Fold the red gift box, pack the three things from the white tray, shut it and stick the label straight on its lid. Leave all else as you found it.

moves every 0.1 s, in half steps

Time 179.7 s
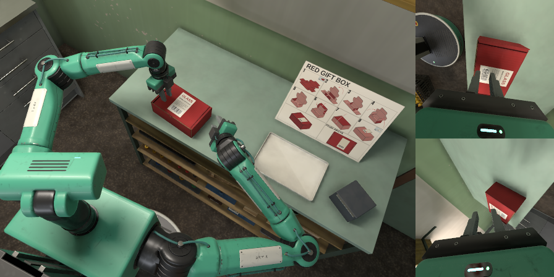C563 R524726382485549586460577449031e587737270 L473733414511599492561500579031e379701413

L425458558e444488498
L427460557500500500507e448490496
L438466545e458488495
L453474534
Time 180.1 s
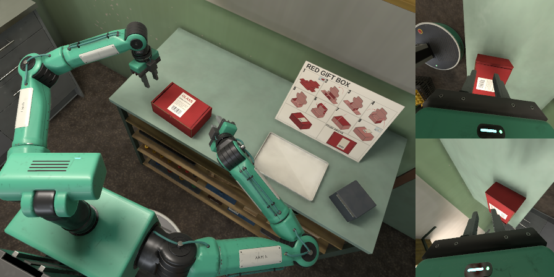C563 R524726382485549586460577449031e587737271 L460726424511599492561500579040e367698412

L475486518
L492496505
hold
hold
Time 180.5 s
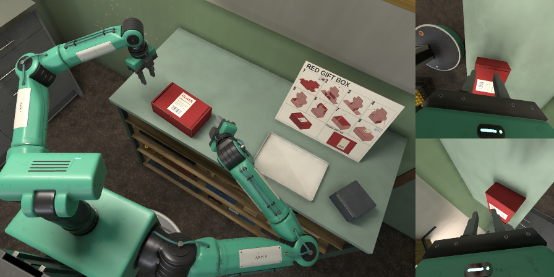C563 R524726382485549586460577449031e587738271 L457724427511599492561500579040e365698412

hold
hold
hold
hold
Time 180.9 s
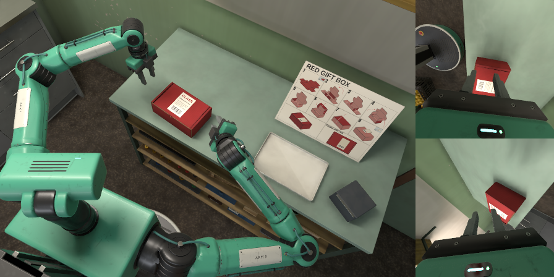C563 R524726382485549586460577449031e587738271 L457724427511599492561500579040e365698412

hold
hold
hold
hold
